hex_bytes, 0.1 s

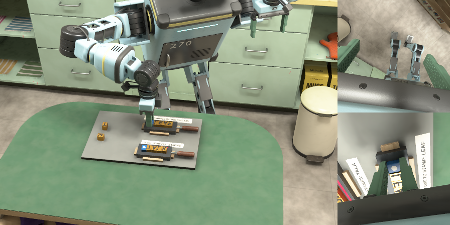R -87 1135 1318, 0 100 1, 14 -1 99, 21. L 351 935 1583, 0 100 0, -96 0 -30, 110. Camera 1181, -1 64 77, 100 2 0

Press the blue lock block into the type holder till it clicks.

80480481D800800800FFD800800800800800800000
